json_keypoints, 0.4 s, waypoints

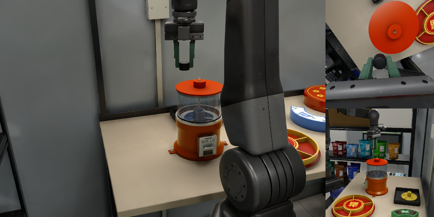R 326 -359 1122, 0 0 -100, -96 -28 0, 31. Camera 35 536 1364, 35 -86 -38, -93 -37 -3
{"arm": {"points": [326.4, -358.5, 1241.6, 350.8, -351.5, 1121.7, 302.2, -365.6, 1121.6]}}

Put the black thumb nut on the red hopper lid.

{"arm": {"points": [301.0, -418.3, 1241.1, 310.0, -414.5, 1121.0, 291.3, -422.5, 1121.1]}}
